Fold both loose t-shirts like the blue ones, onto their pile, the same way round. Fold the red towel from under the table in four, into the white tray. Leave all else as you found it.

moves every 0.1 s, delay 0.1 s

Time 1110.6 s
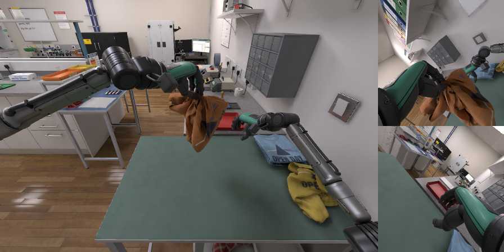C532 R559597391485594531459466585045t515516624i521577625m504577626r488577622l473580609e593582277 L508539358540582541442557442001t514458623i520442626m505441625r488447622l472446609e404542288 E500531

hold
hold
hold
hold
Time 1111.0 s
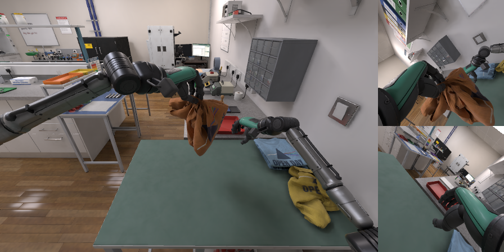C531 R559597391485594531459466585045t515516624i521577625m504577626r488577622l473580609e593583277 L508540358540582541442557442001t514458623i520442626m505441625r488447622l472446609e404542288 E500530

hold
hold
hold
hold
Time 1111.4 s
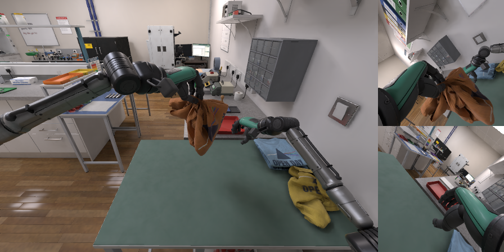C531 R559597391485594531459466585045t515516624i521577625m504577626r488577622l473580609e593583277 L508540358540582541442557442001t514458623i520442626m505441625r488447622l472446609e404542288 E500530

hold
hold
hold
hold
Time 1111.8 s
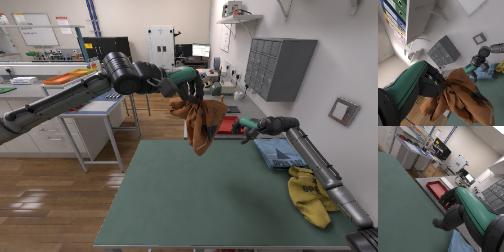C531 R559597391485594531459466585045t515516624i521577625m504577626r488577622l473580609e593583277 L508540358540582541442557442001t514458623i520442626m505441625r488447622l472446609e404542288 E500530

hold
R499492497498502507500t500498500i500502500m500502500r500502500l500502500 L499500497500504500500e497496498
R498484494496504514500r500503500 L498501495499507500500e496496497
R498481493496505517500i500502500 L498502494499508501500e496498497
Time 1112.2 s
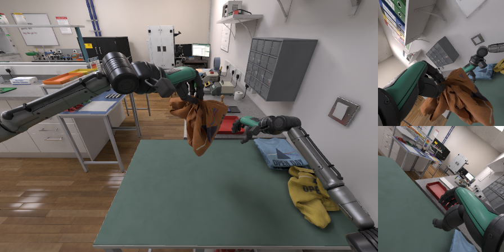C532 R558594390479593530464465586047t515516624i521578625m504578626r488578622l472581610e593583277 L508540357541582539439557444001t514458623i520442626m505441625r488447622l472446609e403542287 E500530

R498481493496505517500 L499501494500509501500e498499498
R498482493496505517500 L498502494500509501500e498500498
R498482493496505517500 L498501494499509500500e498501498
R497483492495504517500 L499502494499509501500e499502499
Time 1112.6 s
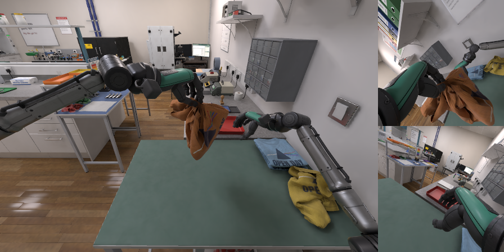C531 R557586387458587526480463591049t515515624i521579625m504579626r488580622l472582609e593584275 L508541354545583533432556452001t514458623i520442626m505441625r488447622l472446609e402541286 E500530

R497482493496504517500 L499501495499509501500e500503500
R497483493496505517500 L499502495499509501500e500503500
R498483493496505516500 L499502494500509500500
R498482493496505516500 L498501494500509500500
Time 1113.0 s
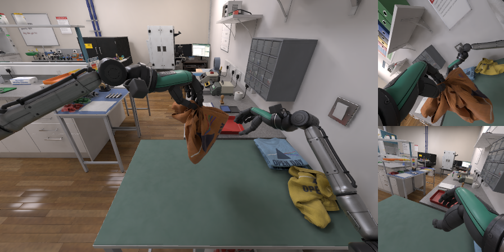C531 R555578384439575525496466594049t515515624i521579625m504579626r488580622l472582609e593586273 L507542352548584526425554462001t514458623i520442626m505441625r488447622l472446609e402542286 E500530

R497483492495505517500 L498502494499509501500
R496483492496504517500 L499501494499509501500
R497484493496504517500 L499501494499509501500
R497483493496505517500 L499501495499509501500
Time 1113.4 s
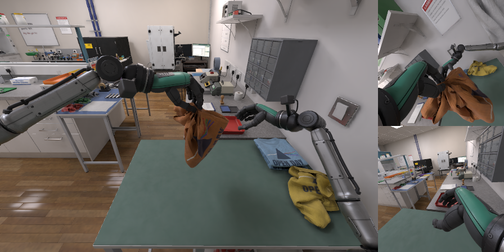C531 R553570380423559525510472596049t515515624i521579625m504579626r488580622l472582609e591589271 L507543349550585518420553472001t515458623i520442626m505442625r488448622l472446609e403545286 E500530

R497484492496505517500 L499502495500509501500
R496484492496504517500 L499501494500509501500
R496483492496504516500 L499501494499509501500
R496483492496505516500 L499501495499509501500
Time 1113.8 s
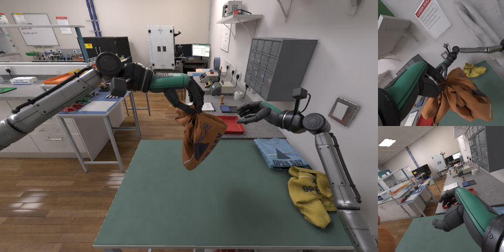C531 R551562377412539528523483596049t515515624i521579625m504579626r488580622l472582609e588593268 L506543346550586511416552483001t515458623i520442626m505442625r488448622l472446609e405547287 E500530

R497483493495505517500 L499502494499509501500
R496483493496504517500 L498502494500509501500
R496485492496504515500 L499501495500508501500
R497491495497503510500 L499500497499505500500
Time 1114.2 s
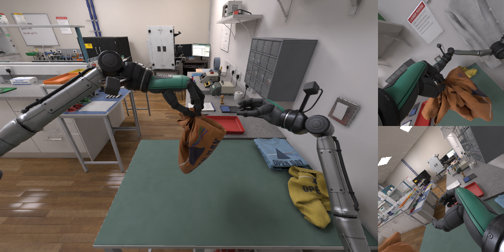C531 R549553373407517533533498594049t515515624i521579625m504579626r488580622l472582609e583597265 L506544344550586503414550495001t515458623i520442626m505442625r488448622l472446609e408549289 E500530

hold
hold
hold
hold
hold
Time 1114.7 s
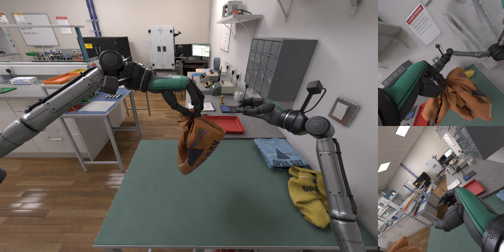C531 R549553373407514534534500594049t515515624i521579625m504579626r488580622l472582609e582598265 L506544343550586502414551496001t515458623i520442626m505442625r488448622l472446609e408549290 E500530

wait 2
R498500493501503501500t500502500i500498500m500498500r500498500 L500498509501493500500
R497501486502507503500i500499500m500499500r500495500l500495500 L500497518501487500500e495491498
R496502484503509504500t501509499i500496499m500497499 L500497520500484500500
R496501484503509504500t500502500i500498500m500497500r500498500l500500499 L500497520500483500500
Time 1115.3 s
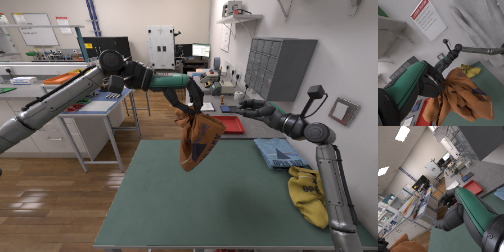C531 R548553369410510542542499591044t515518624i521577625m504578625r488576622l472578610e578602259 L506544350549586510415550483001t515458623i520442626m505442625r488448622l472446609e407546289 E500530

R496502484502508504500t500504500i500498500m500498500r500499500l500499500e490512478 L500497521500484500500
R496502485502508505500t500510498i500494499m500496499e497510477 L501497522500484500500
R496502485502508505500t500501500i500499500m500499500e498508477 L501497522500484501500
R497501485502508504500t500497500e499506478 L501497519501485501500
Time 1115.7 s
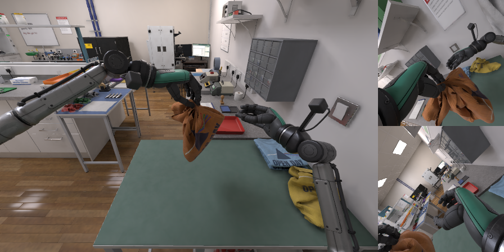C531 R547554363415503552552500585033t515525623i521573624m504574625r488575622l472577609e576606252 L506543359546587519421550465001t515458623i520442626m505442625r488448622l472446609e407543289 E500530

R498500491t500494501i500502501e515499485 L501497511501490500500
R499500497e533492493 L500498503
R501500500500500500500e540487497
Re539485497
